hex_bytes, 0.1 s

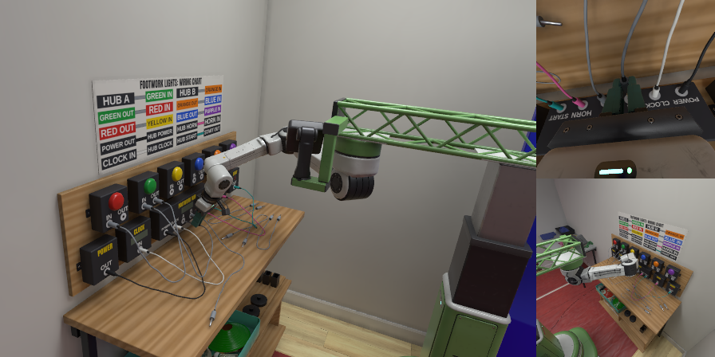R -226 646 1260, -39 91 16, -36 0 -93, 13. Base. Camera 753, 3 33 94, 100 -9 0

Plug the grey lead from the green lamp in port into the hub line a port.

7E97FC80C800800800FF0800800800
